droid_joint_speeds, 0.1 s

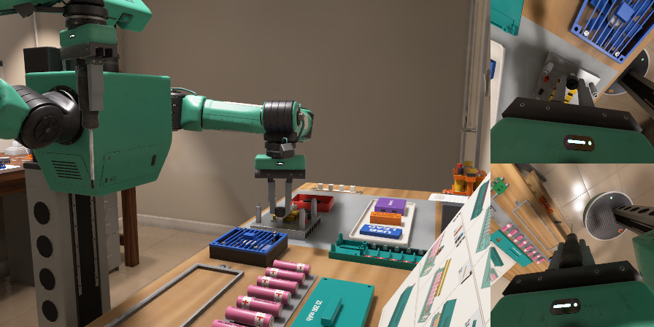R joints 156 71 -116 130 -51 106 -12, 334 -328 304, -1 0 -100, -95 32 1, 29. L joints 83 21 -82 101 84 -96 9, 539 18 62, 0 0 -100, -94 -34 0, 23. Torso joints 556. Base. Camera 877 -852 309, -43 89 -15, 90 44 -1

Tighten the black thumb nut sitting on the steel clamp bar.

[0.01, -0.01, 0.01, -0.03, 0.02, 0.02, -0.01, 1.00, 0.18, -0.01, -0.18, -0.05, 0.14, 0.14, -2.24, 1.00, -0.014, 0.000, 0.000, 0.00]
